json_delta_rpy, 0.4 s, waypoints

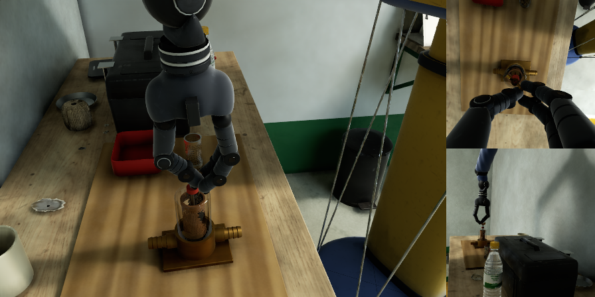R 725 92 191, -6 -3 -100, -95 32 5, 0, tips 0 -6 175, 15 9 178, -15 5 176. Camera 892 490 531, -38 -74 -56, -88 47 -1

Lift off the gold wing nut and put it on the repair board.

{"arm": {"position": {"x": 0.1, "y": -0.7, "z": 11.0}, "rotation": {"roll": 0.3, "pitch": -0.7, "yaw": 0.0}, "thumb": {"thumb_x": 0.0, "thumb_y": 11.4, "thumb_z": -5.7}, "index": {"index_x": 0.0, "index_y": -10.4, "index_z": -4.3}, "middle": {"middle_x": 0.0, "middle_y": -5.8, "middle_z": -2.5}}}
